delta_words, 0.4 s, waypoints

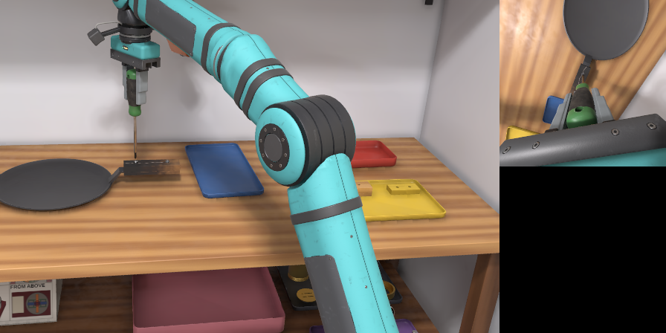R -221 429 1267, -2 100 -1, -72 -1 70, 32. Camera 636, 2 42 91, 100 -6 0

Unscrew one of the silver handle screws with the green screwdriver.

R down 4 near 2 cw 44 close 10
